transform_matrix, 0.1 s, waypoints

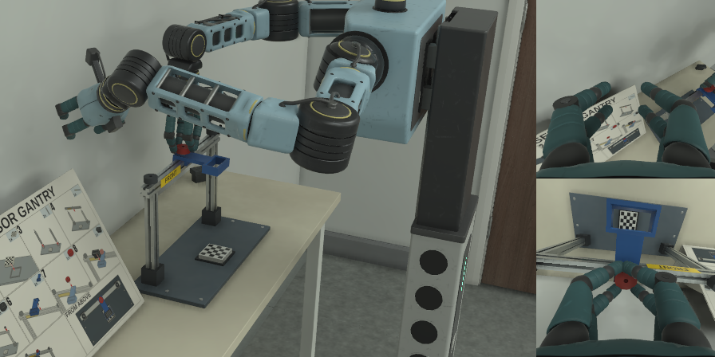R 431 137 258, 0 0 -100, -11 99 0, 0, tips 19 -9 130, 19 2 128, -19 14 131, -19 -14 130. L 484 441 401, 70 -42 -57, -51 -86 0, 38, tips 18 27 131, 19 -27 131, -19 -27 131, -19 27 131. Base. Camera -283 1666 924, 30 -87 -40, -94 -34 4
right matrix: -0.994 -0.113 -0.003 0.431 -0.113 0.994 -0.001 0.137 0.003 -0.001 -1.000 0.258; gripper: 0.000; thumb: 0.019 -0.009 0.130; index: 0.019 0.002 0.128; middle: -0.019 0.014 0.131; ring: -0.019 -0.014 0.130
left matrix: 0.491 -0.513 0.704 0.484 -0.293 -0.858 -0.421 0.441 0.820 0.000 -0.572 0.401; gripper: 0.038; thumb: 0.018 0.027 0.131; index: 0.019 -0.027 0.131; middle: -0.019 -0.027 0.131; ring: -0.019 0.027 0.131
base: 0.000 0.000 0.000

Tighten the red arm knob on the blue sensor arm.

right matrix: -0.940 0.342 -0.004 0.431 0.342 0.940 0.000 0.136 0.004 -0.001 -1.000 0.258; thumb: 0.019 -0.003 0.128; index: 0.019 -0.005 0.125; middle: -0.019 0.003 0.126; ring: -0.019 -0.004 0.127
left matrix: 0.495 -0.514 0.701 0.484 -0.299 -0.858 -0.418 0.441 0.816 -0.002 -0.578 0.401; index: 0.019 -0.027 0.132; middle: -0.019 -0.026 0.131
